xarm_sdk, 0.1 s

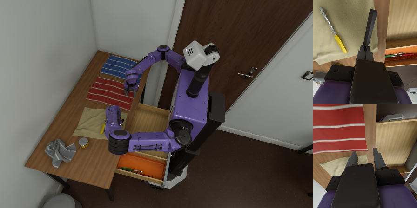R 422 -153 258, 0 -1 -100, -100 -8 0, 48. L 456 114 193, 0 1 -100, -94 35 1, 6. Base. Camera 215 655 1365, 1 -58 -82, -97 -21 14
right.set_servo_cartesian([422.3, -153.2, 258.2, 179.9, -0.5, -85.2])
right.set_gripper_position(437)
left.set_servo_cartesian([455.5, 114.1, 193.0, 179.6, 0.2, -110.5])
left.set_gripper_position(53)
base.move(0.0, 0.0, 0.0)

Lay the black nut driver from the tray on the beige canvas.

right.set_servo_cartesian([422.2, -153.4, 257.9, 179.8, -0.4, -85.2])
left.set_servo_cartesian([484.9, 97.7, 186.9, 180.1, 0.0, -99.5])
left.set_gripper_position(34)
base.move(-0.2, 0.0, 0.0)
